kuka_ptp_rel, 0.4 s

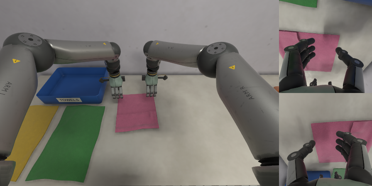R joints 97 2 -120 52 -69 24 -42, 660 -71 99, -1 1 -100, -100 -7 1, 57, tips 0 -38 145, 23 37 147, 0 37 147, -23 37 147. L joints 102 13 -125 67 -64 23 -30, 645 138 100, -1 0 -100, 100 7 -1, 57, tips 0 38 145, 23 -37 147, 0 -37 147, -23 -37 147. Torso joints 739. Base. Head 0 48. Camera 136 0 664, 67 0 -75, 0 -100 0

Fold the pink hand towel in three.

R: PTP_REL {A1 0.59, A2 1.20, A3 0.98, A4 2.64, A5 -0.11, A6 -1.33, A7 1.15}
R: GRIP(58.1)
L: PTP_REL {A1 0.62, A2 0.95, A3 0.58, A4 2.18, A5 -0.12, A6 -1.02, A7 0.95}
L: GRIP(58.1)
SET_base({forward 34.5, left 3.4, turn_left 0.17})
